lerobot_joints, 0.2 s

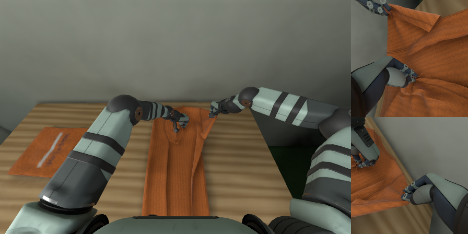R joints 104 45 67 100 49 18 -49, 571 -203 142, -1 -1 -100, 99 17 -1, 0, tips 13 31 105, 18 42 106, 3 43 107, -11 39 103. L joints 101 -14 9 64 -20 -8 -36, 573 -50 29, -1 -1 -100, -53 85 0, 0, tips 10 -36 103, 19 -41 105, 3 -44 106, -10 -39 102. Torso joints 762. Base. Head 0 52. Camera 131 -2 688, 61 0 -79, 0 -100 0
{"right_j1.pos": 103.9, "right_j2.pos": 45.0, "right_j3.pos": 66.7, "right_j4.pos": 99.9, "right_j5.pos": 48.6, "right_j6.pos": 18.2, "right_j7.pos": -48.7, "right_grip.pos": 0, "right_thumb_x.pos": 12.6, "right_thumb_y.pos": 31.0, "right_thumb_z.pos": 105.1, "right_index_x.pos": 17.9, "right_index_y.pos": 42.3, "right_index_z.pos": 105.6, "right_middle_x.pos": 3.3, "right_middle_y.pos": 43.1, "right_middle_z.pos": 107.0, "right_ring_x.pos": -10.6, "right_ring_y.pos": 38.8, "right_ring_z.pos": 102.5, "left_j1.pos": 100.9, "left_j2.pos": -14.1, "left_j3.pos": 8.5, "left_j4.pos": 64.5, "left_j5.pos": -19.6, "left_j6.pos": -7.9, "left_j7.pos": -35.9, "left_grip.pos": 0, "left_thumb_x.pos": 10.3, "left_thumb_y.pos": -36.4, "left_thumb_z.pos": 103.4, "left_index_x.pos": 18.6, "left_index_y.pos": -40.9, "left_index_z.pos": 105.1, "left_middle_x.pos": 3.0, "left_middle_y.pos": -44.4, "left_middle_z.pos": 106.5, "left_ring_x.pos": -10.1, "left_ring_y.pos": -38.6, "left_ring_z.pos": 102.5, "t1.pos": 762.3, "forward.pos": 0.0, "left.pos": 0.0, "turn_left.pos": 0.0, "pan.pos": -0.1, "tilt.pos": 51.9}

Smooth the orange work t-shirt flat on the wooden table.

{"right_j1.pos": 103.9, "right_j2.pos": 45.0, "right_j3.pos": 66.7, "right_j4.pos": 99.9, "right_j5.pos": 48.6, "right_j6.pos": 18.2, "right_j7.pos": -48.6, "right_grip.pos": 0, "right_thumb_x.pos": 19.4, "right_thumb_y.pos": 72.8, "right_thumb_z.pos": 78.5, "right_index_x.pos": 14.6, "right_index_y.pos": 16.3, "right_index_z.pos": 90.5, "right_middle_x.pos": 4.6, "right_middle_y.pos": 27.1, "right_middle_z.pos": 97.0, "right_ring_x.pos": -10.5, "right_ring_y.pos": 39.1, "right_ring_z.pos": 102.3, "left_j1.pos": 101.8, "left_j2.pos": -14.4, "left_j3.pos": 8.9, "left_j4.pos": 64.4, "left_j5.pos": -19.4, "left_j6.pos": -8.7, "left_j7.pos": -35.3, "left_grip.pos": 0, "left_thumb_x.pos": 18.5, "left_thumb_y.pos": -71.9, "left_thumb_z.pos": 79.5, "left_index_x.pos": 14.1, "left_index_y.pos": -17.1, "left_index_z.pos": 90.5, "left_middle_x.pos": 4.6, "left_middle_y.pos": -28.4, "left_middle_z.pos": 97.4, "left_ring_x.pos": -10.1, "left_ring_y.pos": -38.8, "left_ring_z.pos": 102.4, "t1.pos": 762.3, "forward.pos": 0.0, "left.pos": 0.0, "turn_left.pos": 0.0, "pan.pos": 0.1, "tilt.pos": 52.0}
